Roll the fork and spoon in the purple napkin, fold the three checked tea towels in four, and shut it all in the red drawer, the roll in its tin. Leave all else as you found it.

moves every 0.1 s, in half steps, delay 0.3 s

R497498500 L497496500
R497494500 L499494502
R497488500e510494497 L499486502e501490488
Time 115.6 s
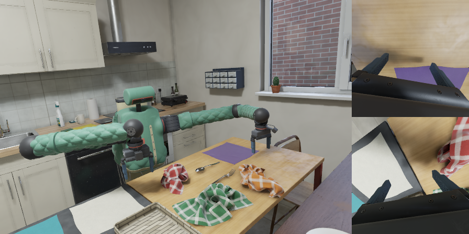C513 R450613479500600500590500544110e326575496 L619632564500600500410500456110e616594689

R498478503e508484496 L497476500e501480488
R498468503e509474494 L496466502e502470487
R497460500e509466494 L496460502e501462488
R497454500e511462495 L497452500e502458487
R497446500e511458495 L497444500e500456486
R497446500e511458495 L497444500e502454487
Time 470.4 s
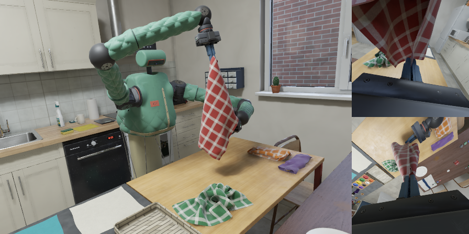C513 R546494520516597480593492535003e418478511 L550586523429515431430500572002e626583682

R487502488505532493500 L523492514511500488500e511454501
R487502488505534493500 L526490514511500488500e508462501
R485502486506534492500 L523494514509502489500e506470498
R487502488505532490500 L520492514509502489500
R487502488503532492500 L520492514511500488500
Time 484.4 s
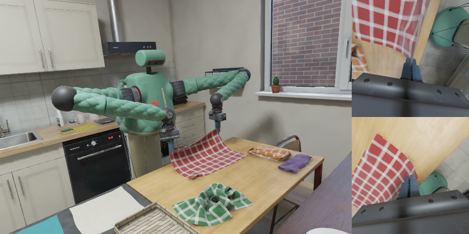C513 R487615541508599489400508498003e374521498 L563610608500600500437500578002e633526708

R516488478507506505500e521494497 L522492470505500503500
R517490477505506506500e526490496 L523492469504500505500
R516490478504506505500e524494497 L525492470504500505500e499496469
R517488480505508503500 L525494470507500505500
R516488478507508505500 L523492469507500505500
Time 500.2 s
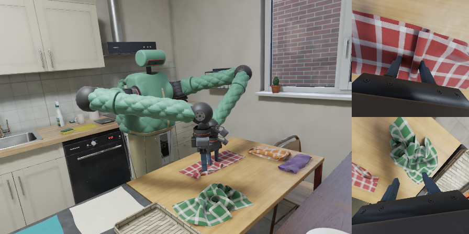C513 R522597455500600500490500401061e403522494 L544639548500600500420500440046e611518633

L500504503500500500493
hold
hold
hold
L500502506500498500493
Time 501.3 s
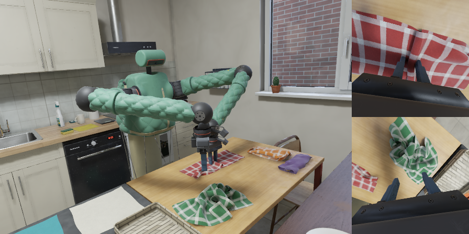C513 R522597455500600500490500401061e402522494 L544639548500600500421500439027e611518634

hold
L501504504500500500492
hold
hold
hold
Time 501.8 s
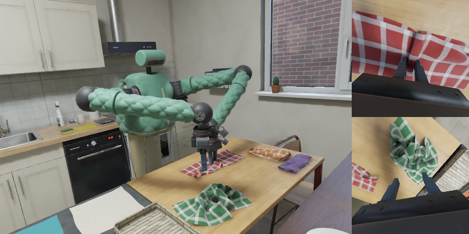C513 R522597455500600500490500401061e403522494 L544639548500600500421500439021e611518634

L501504504500500500492
L501502504500500500492
L500504506500500500494
L498504504500500500494
L500504503500500500495
L501504504500500500495
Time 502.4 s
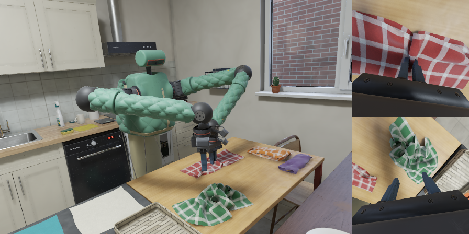C513 R522597455500600500490500401061e402522494 L544639548500600500421500439011e611518634

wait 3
L500496503
L501494504
L501492504
L501486504
L498478504
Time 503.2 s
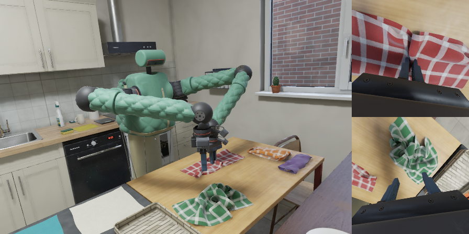C513 R522597455500600500490500401061e402522494 L544639548500600500421500439008e611518634

L498472504
L500472503
L503474503501500502500
L501474504
L501470504e496490498
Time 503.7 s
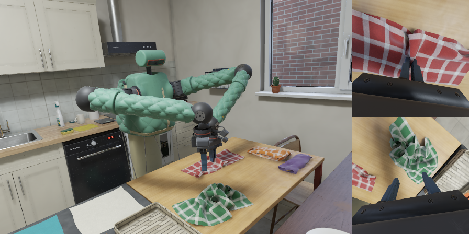C513 R522597455500600500490500401061e402522494 L544635548500600500421500439006e612516635

L502454506
L501436507
L502428509
L501428510500498500500e499472514
L504432510
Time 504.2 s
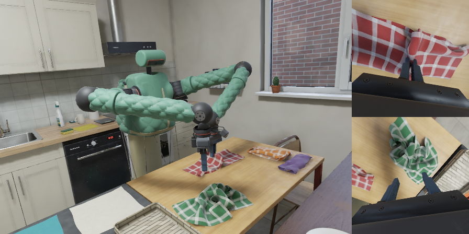C513 R522597455500600500490500401061e402522495 L544627549499600500421500439006e612511638

L502428509500498500500
L502432509
L502430509e498476513
L502432509500498500500e496476511
L501428510e496474514
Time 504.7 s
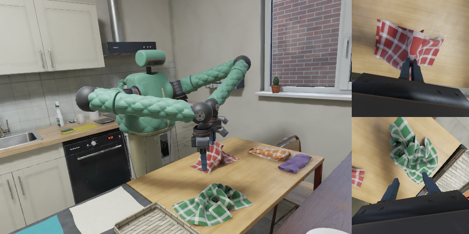C513 R522597455500600500490500401061e402522494 L545608551500600500421500438006e613501645

L502432511
L506434513500498500500
L515454529
L528478550e516498542
L533492559
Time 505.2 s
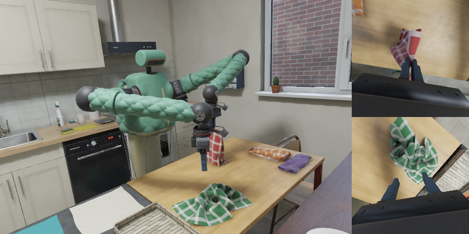C513 R522597455500600500490500401061e402522494 L546590552500600500422500437006e612492652

L533490562
L533490562
L532490560
L532490560e518510554
L532490560e515506556
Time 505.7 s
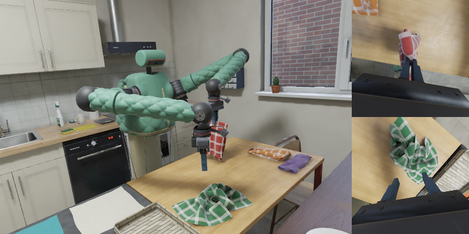C513 R522597455500600500490500401061e402522494 L552584562499600500423500437006e617489666

L533490559
L533492559
L529492552
L523492544
L515494532
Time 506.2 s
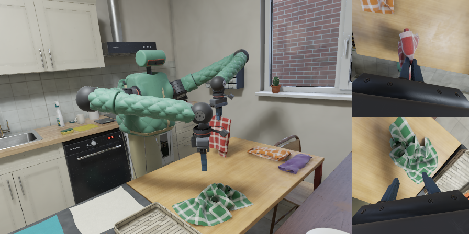C513 R522597455500600500490500401061e402522494 L561582579499600500423500437006e622490685

L510496523e503504513
L506496513
hold
hold
hold
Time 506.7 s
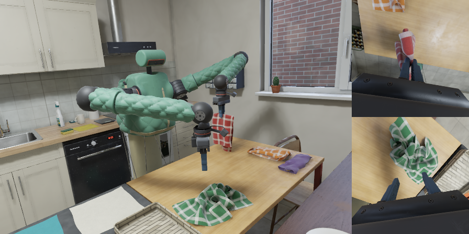C513 R523597455500600500490500401061e402522494 L567581589499600500423499437006e624493698

hold
hold
hold
hold
hold
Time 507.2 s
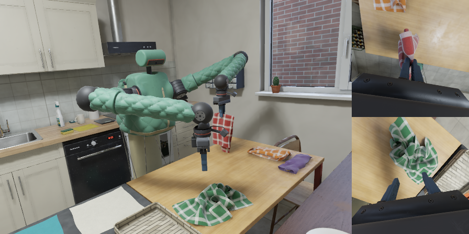C513 R523597455500600500490500401061e403522494 L568580590499600500423500437006e624493698

hold
hold
hold
hold
hold
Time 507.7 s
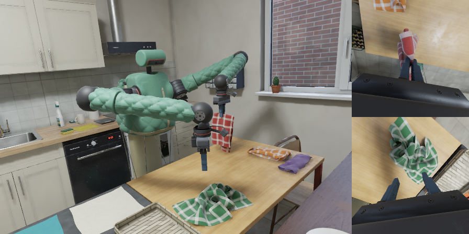C513 R523597455500600500490500401061e402522494 L568580590499600500423500437006e624493698

hold
hold
hold
hold
hold
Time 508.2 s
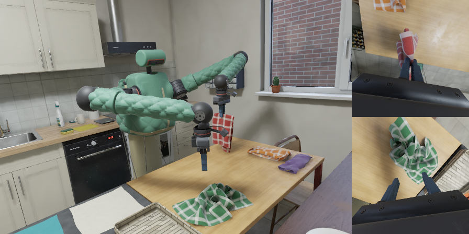C513 R523597455500600500490500401061e402522494 L568580590499600500423500437006e624493698

hold
hold
hold
hold
hold
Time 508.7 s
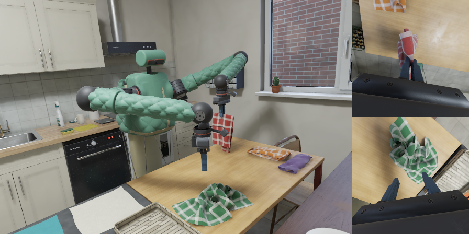C513 R523597455500600500490500401061e402522494 L568580590499600500423500437006e624493698

hold
hold
hold
L500506503
L501516504
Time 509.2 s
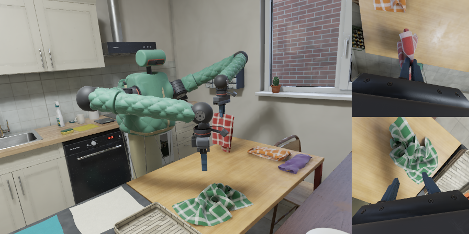C513 R523597455500600500490500401061e402522494 L568580590499600500423500437006e624493698

L502524506
L504528507
L505538509499502498500
L508544509
L513542515498500501500e507528496
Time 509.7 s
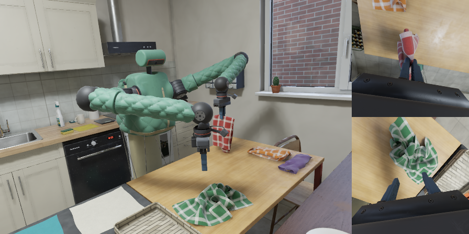C513 R523597455500600500490500401061e402522494 L568585590499600500423500437006e625494698

L518540521497500503500e509528513
L523536523495500504500
L523534523495500504500
L524536524497500505500
L524536521497500505500
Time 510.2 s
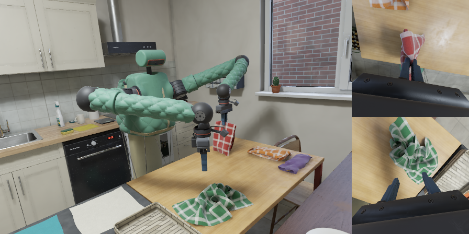C513 R523597455500600500490500401061e402522494 L572596593499600499422498437006e627500701

L523534520495500504500
L521534521495500504500
L523532523495500504500e508544527
L527530524495500504500e510558539
L528530526494500505500
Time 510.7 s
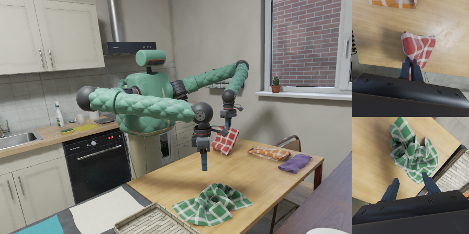C513 R523597455500600500490500401061e402522494 L578605598494600495422493437006e630510710

L528530526495500507500
L528528526495500507500
L527528524494500505500
L527528524494500505500
L527526524497500505500
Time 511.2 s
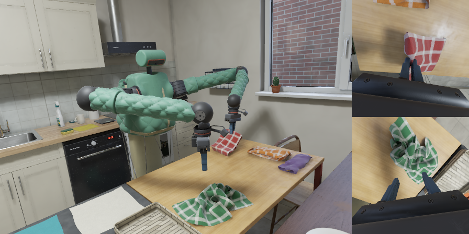C513 R523597455500600500490500401061e402522494 L586615605488599491423485438006e631522723

L525522523495500507500
L525520523492500507500
L524518524494500505500e495518528
L524514521495500507500e496510517
L524514521495500507500
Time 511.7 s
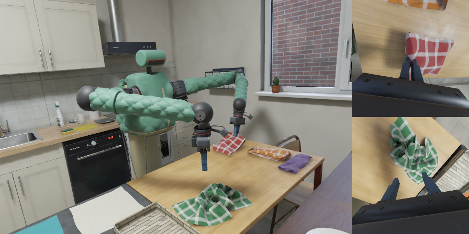C513 R523597455500600500490500401061e403522494 L593622611483598487424478439006e630529736

L525516523494500505500
L523516523492500507500
L524516524494500508500
L527516524494500508500
L531516526494500508500
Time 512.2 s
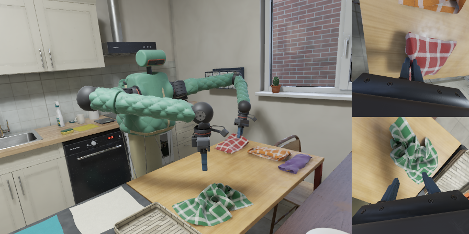C513 R523597455500600500490500401061e403522494 L601628617476595481426469440006e627534746

L527514524495500507500
L521510521494500505500
L516506515495500504500
L509506511497500503500
L502502506498500501500
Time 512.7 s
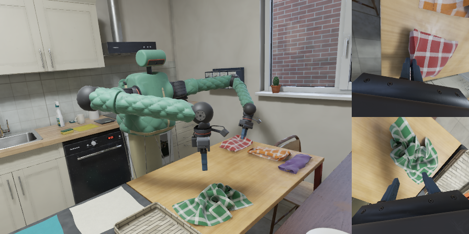C513 R523597455500600500490500401061e403522494 L609633623469592475429461442004e624539756

L500498503
hold
hold
hold
hold
L494496500
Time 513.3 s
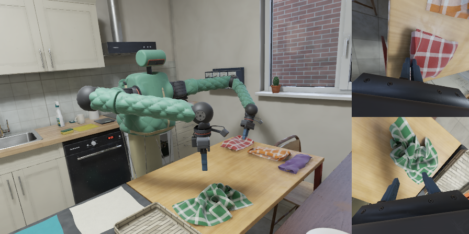C513 R523597455500600500490500401061e403522494 L611635625467591473429458443004e623541759

hold
L496496498
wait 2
L498496501500500500510
L497498503500500500518
L497498503
L498498501500498500519
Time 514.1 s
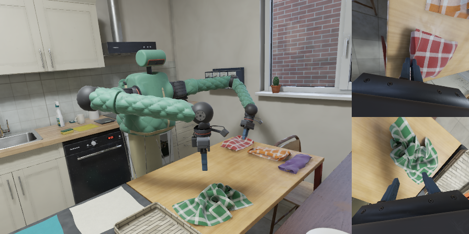C513 R523597455500600500490500401061e403522494 L611634625467591473429458443004e623541759

L498498501
L497498503500500500507
L497494503
L498492501
L500486503502500499500
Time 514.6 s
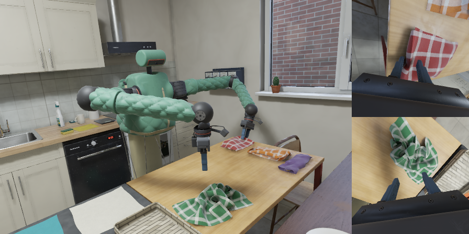C513 R523597455500600500490500401061e403522494 L611635625467591473430458442033e623541759

L501478504503500497503
L504474505
L502474506502500496500
L501476504502500496500
L501476504503500497503
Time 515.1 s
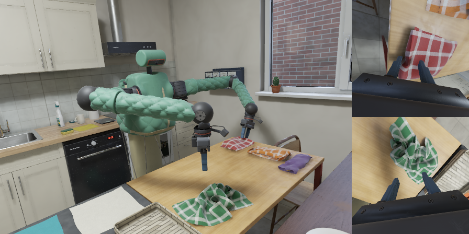C513 R523597455500600500490500401061e403522494 L612633626468591474429459442043e622540760

L503476503503500497500
L503476503503500497500
L502476506503500497500
L502476506502500496504
L502474506502500496500
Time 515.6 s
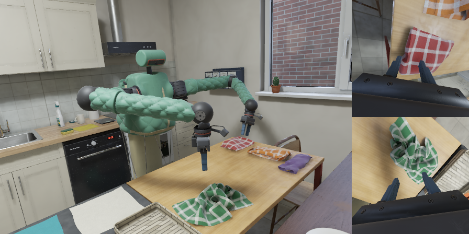C513 R523597455500600500490500401061e403522494 L613627627470592476428462441046e621540762

L497476503505500496506
L476478497506502492500
L451480493509504486506
L437482489511504485500e520478450
L434482489511504485506e522472441
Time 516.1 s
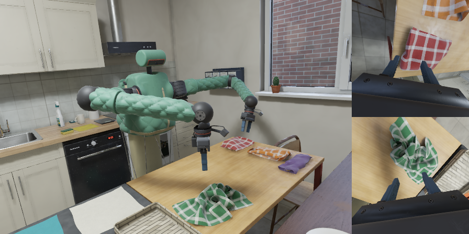C513 R523597455500600500490500401061e403522494 L614622628473594478428465441056e621539763

L437480489511504485500
L435480490512506487506
L437482492512506487500
L438480490511504485506
L438480490511504485500
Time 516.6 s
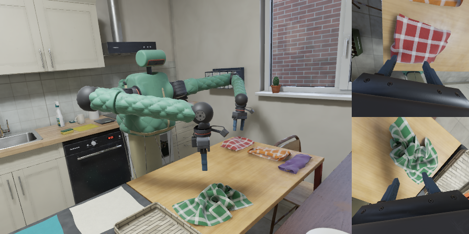C513 R523596455500600500490500401061e403522494 L600617626486598488422481441068e624534755

L440480489511504485500
L462486493508504491500e514474440
L485494498503502497500
hold
hold
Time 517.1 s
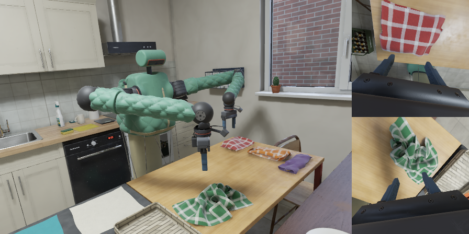C513 R523597455500600500490500401061e403522494 L584612623499600499418498443080e629527738

hold
hold
hold
hold
hold
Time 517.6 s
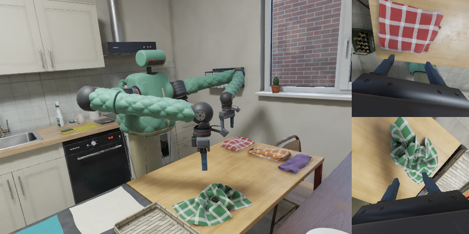C513 R523597455500600500490500401061e403522494 L582612623500600500417500444080e629526736

L498498501
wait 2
R482510500500502500500 L491484478493508501497
R466522498500506500500 L483472456484514503495
R458528494500508500500 L479468446481516503500
R458526494499508498500 L481468448479516503500
R458528497499508498500 L481466448479518503500e504490475
R459526499500506500500 L481466451479518503495e503486473
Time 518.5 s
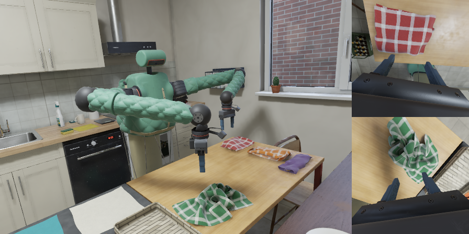C513 R520599455500600500488500401061e400524494 L581609618499600495415496448075e630525734

R460526497500506500500 L481466451481518503500e505492469
R459528496500508500500 L482468449481518503500e506498471
R462526496500508500500 L482468449480518504500e505498472
R462524496500508500500 L482466449479516503496
R460524497500508500500 L481466451479516503500
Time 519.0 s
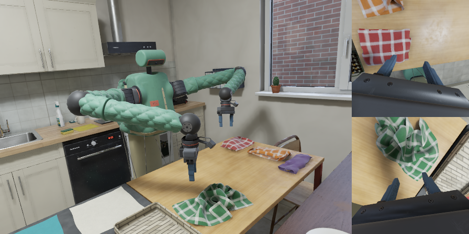C513 R509607454500600500481500402061e390527495 L576601604493597477408486464070e630523730

R462526499500508500500 L481468451480518502500
R469530501 L484472448476516494500
R480532502500502500500 L486476448471514488497
R484532503500502500500 L488476450468514485500
R484530503 L489476448468516485500e505504472
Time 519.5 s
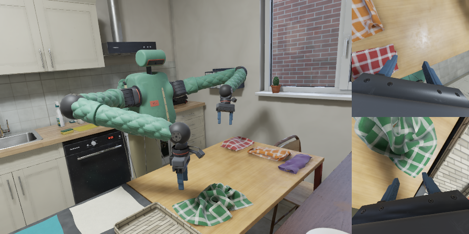C513 R499615453500600500473500404061e382530495 L571593590486591462404478483066e631522724

R483530505500502500500 L486476448468516485500e504502468
R483532502500504500500e509514498 L486476448470514484496
R483530502e513512497 L488476450470514484500
R486528502 L488476452468512485500
R490526504 L489484467476506491500
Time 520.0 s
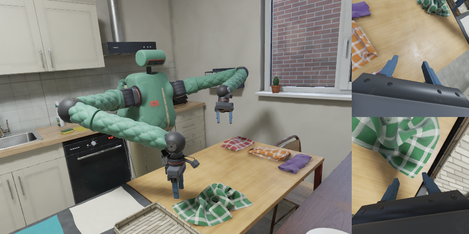C513 R494624453500600500472500404061e379534496 L568587575490579440401488502063e632522718

R497518503 L493490483485502498500
R500514503 L495494488487500501500
R500516503 L495496491486498502497
R500516503 L495494491487498501500
R500516503 L494496490489500502500
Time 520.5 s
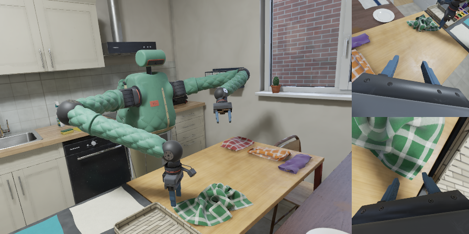C513 R491633453500600500470500404061e378536496 L565583564491565424401500511059e633526713

R500514503 L495494488489500502500
R500514503 L496496490489498502500
R500508503 L496496495
L497496500497500500500
hold
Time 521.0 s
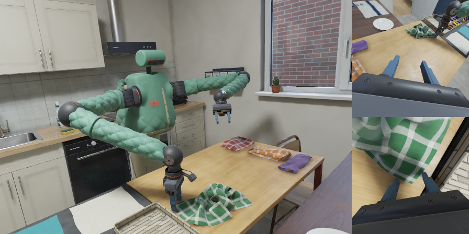C513 R491638453500600500470500404061e379539495 L564582560491556417401500511056e634533713

hold
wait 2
L501498504
hold
L500498503
hold
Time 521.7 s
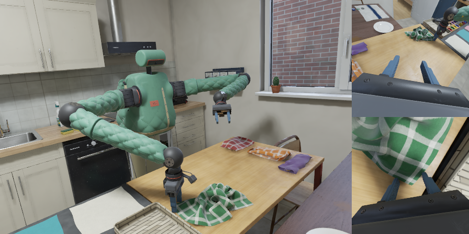C513 R491639453500600500470500404061e379539495 L563582559491553416401500510056e634535712

hold
hold
R498500501
R498502501
hold
R500502503500502500493
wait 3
R498500501500500500494
hold
